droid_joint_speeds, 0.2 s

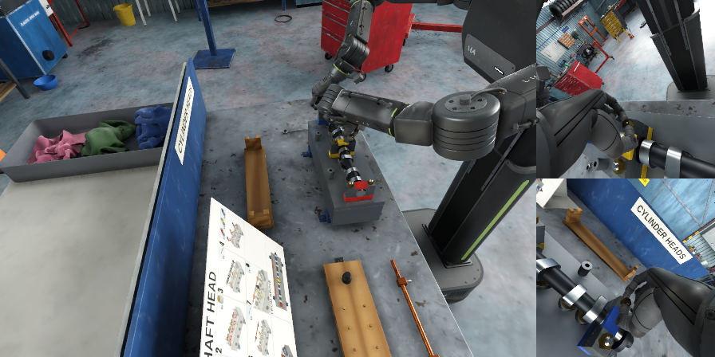R joints 83 53 -107 119 36 -61 81, 496 -177 180, -2 0 -100, 100 5 -2, 2, tips 14 29 90, 17 50 92, 6 37 54, -8 34 49, -18 34 44. L joints 80 21 -100 81 121 -68 -86, 446 -1 182, 0 -1 -100, 71 70 0, 4, tips 16 -27 90, 16 -49 91, 5 -37 53, -8 -34 48, -18 -34 43. Torso joints 852. Base. Camera 710 673 773, 0 -68 -73, -99 9 -9

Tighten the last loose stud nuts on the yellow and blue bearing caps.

[0.17, 0.18, -0.17, -0.03, 0.13, 0.70, -0.75, 0.97, -0.005, -0.015, -0.001, 0.004, 0.013, 0.002, 0.000, 0.000, 0.007, 0.000, -0.001, 0.007, 0.000, 0.000, 0.000, 0.11, 0.24, -0.14, 0.36, 0.00, 0.59, 0.70, 0.94, 0.000, 0.013, 0.002, 0.002, -0.008, 0.003, 0.000, 0.000, 0.000, 0.000, 0.000, 0.000, -0.002, 0.006, 0.006, -0.006, 0.000, 0.000, 0.00]
